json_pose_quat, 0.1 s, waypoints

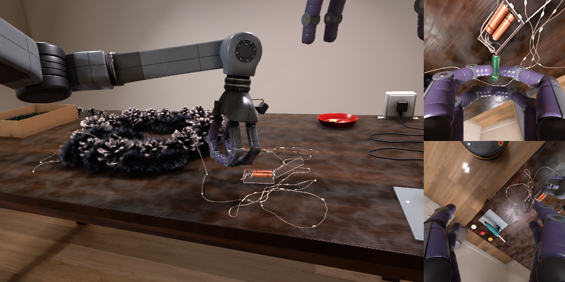R 611 90 345, 0 0 -100, 0 100 0, 151, tips 22 -87 176, 22 87 176, -22 87 176, -22 -87 176. L 557 400 57, -17 -2 -99, 6 -100 1, 7, tips 22 15 156, 22 -11 157, -22 -7 155, -22 7 155. Camera 248 -202 343, 38 87 -31, 90 -42 -6
{"right": {"position": [0.611, 0.090, 0.345], "rotation": [0.000, 0.000, 1.000, 0.000], "gripper": 0.151, "thumb": [0.022, -0.087, 0.176], "index": [0.022, 0.087, 0.176], "middle": [-0.022, 0.087, 0.176], "ring": [-0.022, -0.087, 0.176]}, "left": {"position": [0.557, 0.400, 0.057], "rotation": [0.006, 0.996, 0.028, -0.084], "gripper": 0.007, "thumb": [0.022, 0.015, 0.156], "index": [0.022, -0.011, 0.157], "middle": [-0.022, -0.007, 0.155], "ring": [-0.022, 0.007, 0.155]}}

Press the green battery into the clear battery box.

{"left": {"position": [0.585, 0.396, 0.053], "rotation": [-0.013, 0.986, -0.145, -0.082], "gripper": 0.000, "thumb": [0.022, 0.009, 0.153], "index": [0.022, -0.003, 0.151], "middle": [-0.022, -0.002, 0.152], "ring": [-0.022, 0.002, 0.152]}}
